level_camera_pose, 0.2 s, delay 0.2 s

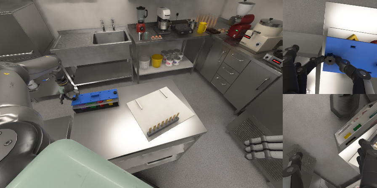R 414 388 82, 0 100 0, -90 0 43, 126, tips 0 -75 145, 23 74 147, 0 74 147, -23 74 147. L -513 647 552, -1 100 -1, 96 1 29, 21, tips 0 21 144, 23 -78 145, 0 -18 146, -23 -78 145. Base. Head 25 47. Camera 755, 0 74 68, 100 0 0
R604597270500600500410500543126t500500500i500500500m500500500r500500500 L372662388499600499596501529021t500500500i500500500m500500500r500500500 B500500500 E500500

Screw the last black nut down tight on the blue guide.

L372662388500600499592501540024t500501500m500499501r500499500 E499500
